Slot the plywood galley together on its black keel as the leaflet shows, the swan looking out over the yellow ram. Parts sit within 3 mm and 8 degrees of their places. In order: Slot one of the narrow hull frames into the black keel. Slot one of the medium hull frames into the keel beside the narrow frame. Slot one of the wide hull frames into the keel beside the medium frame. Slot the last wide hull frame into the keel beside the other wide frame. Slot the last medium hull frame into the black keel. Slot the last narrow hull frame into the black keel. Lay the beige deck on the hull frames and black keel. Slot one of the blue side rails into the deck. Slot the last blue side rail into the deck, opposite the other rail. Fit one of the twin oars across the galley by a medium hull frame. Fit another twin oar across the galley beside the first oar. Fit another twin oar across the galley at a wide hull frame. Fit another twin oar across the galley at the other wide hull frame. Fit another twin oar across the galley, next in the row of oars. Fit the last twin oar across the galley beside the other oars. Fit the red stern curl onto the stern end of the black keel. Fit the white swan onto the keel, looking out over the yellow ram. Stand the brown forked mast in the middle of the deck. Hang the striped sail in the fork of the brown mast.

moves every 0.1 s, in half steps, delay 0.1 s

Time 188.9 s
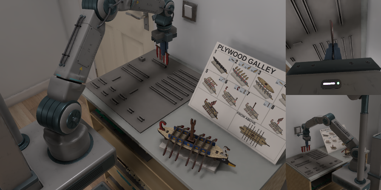C541 R516677527499600501588500548003e458585466

R513470391498528499500
R513472391500528500500
R513472393500528500500
R513472393500528500500
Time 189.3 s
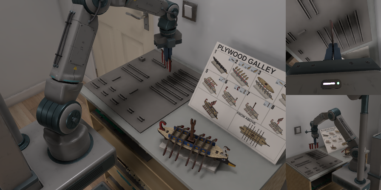C541 R519671504500600501596500529003e455575454

R513470391499528502500
R515472391499528502500
R515472391498530499500
R513472393498530499500
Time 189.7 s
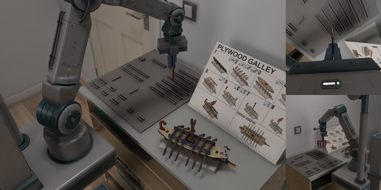C541 R522666482500600501600500509003e452568442

R513470393500528500500
R513472393500528500500
R513472393499528502500
R513472393499528502500
